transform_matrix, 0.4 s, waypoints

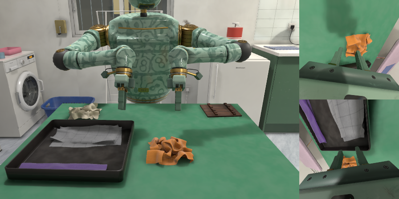R 520 -50 126, 44 -1 -90, -90 0 -44, 39. L 511 172 124, 43 -1 -90, 90 0 43, 40. Base. Camera 1358 122 479, -93 -7 -36, -7 100 -1
right matrix: -0.009 -0.899 0.439 0.520 -1.000 0.003 -0.014 -0.050 0.011 -0.439 -0.898 0.126; gripper: 0.039
left matrix: 0.004 0.902 0.432 0.511 1.000 -0.001 -0.007 0.172 -0.006 0.432 -0.902 0.124; gripper: 0.040
base: 0.000 0.000 0.000

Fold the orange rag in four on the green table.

right matrix: 0.004 -0.810 0.586 0.507 -1.000 -0.010 -0.006 0.055 0.011 -0.586 -0.810 0.093
left matrix: -0.075 0.881 0.468 0.506 0.997 0.068 0.031 0.206 -0.005 0.469 -0.883 0.109
